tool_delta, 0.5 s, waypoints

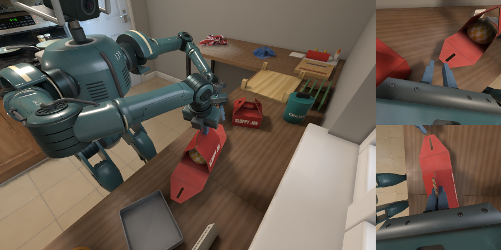R 51 422 457, 14 95 27, 90 0 -45, 4. L 144 528 651, 18 57 -80, -98 -1 -22, 22. Base. Camera 583, -1 65 76, 100 2 0

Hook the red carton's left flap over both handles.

R507500478500500500501 L491500506500500500500 B500500500
